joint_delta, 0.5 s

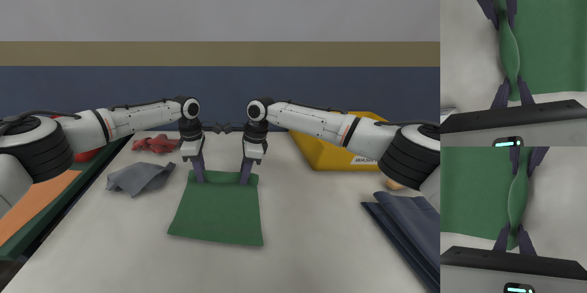R joints 91 17 -94 63 98 -84 -41, 568 -81 18, -3 11 -99, 100 -7 -4, 23. L joints 93 12 -100 56 104 -82 -51, 577 67 17, -4 -11 -99, -100 7 4, 24. Torso joints 284. Base. Head 0 36. Camera 158 0 449, 81 0 -58, 0 -100 0

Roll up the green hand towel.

R503512500529493506517514 L506513499531493509518517 B500500500 E500500
